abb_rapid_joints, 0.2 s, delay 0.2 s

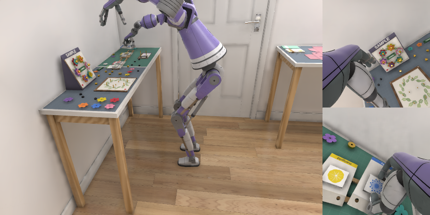R joints 95 66 -80 65 80 -39 9, 597 -499 850, 0 0 -100, 99 -12 0, 21, tips 17 21 106, 17 72 107, 7 44 64, -10 42 57. L joints 45 106 17 123 101 -78 37, 399 325 1180, 0 0 -100, -100 0 0, 96, tips 15 12 123, 21 -106 124, 4 -106 125, -13 -107 122. Torso joints 411. Base. Camera -70 1551 1346, 17 -86 -48, -99 -16 -5
T_ROB_R: MoveAbsJ [94.7,65.8,-80.3,64.9,80.4,-39.1,9.2], vmax, fine, tool0;
T_ROB_R: g_MoveTo 21.5;
T_ROB_R: Set_thumb [16.9,21.4,106.4];
T_ROB_R: Set_index [16.9,71.7,107.4];
T_ROB_R: Set_middle [6.5,44.0,64.5];
T_ROB_R: Set_ring [-9.6,41.5,56.6];
T_ROB_L: MoveAbsJ [44.6,106.3,16.5,123.4,100.6,-78.1,37.4], vmax, fine, tool0;
T_ROB_L: g_MoveTo 96.0;
T_ROB_L: Set_thumb [15.0,12.0,123.1];
T_ROB_L: Set_index [21.1,-105.7,124.2];
T_ROB_L: Set_middle [4.0,-106.2,125.3];
T_ROB_L: Set_ring [-12.5,-106.9,121.5];
Set_torso [411.2];
Set_base [0.0,0.0,0.0];

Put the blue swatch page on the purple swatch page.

T_ROB_R: MoveAbsJ [95.6,72.7,-81.7,86.8,54.3,-50.9,53.6], vmax, fine, tool0;
T_ROB_R: g_MoveTo 7.1;
T_ROB_R: Set_thumb [17.1,26.9,104.7];
T_ROB_R: Set_index [17.8,65.9,105.7];
T_ROB_R: Set_middle [6.5,45.0,62.5];
T_ROB_R: Set_ring [-10.6,42.5,55.6];
Set_base [0.1,0.0,0.0];
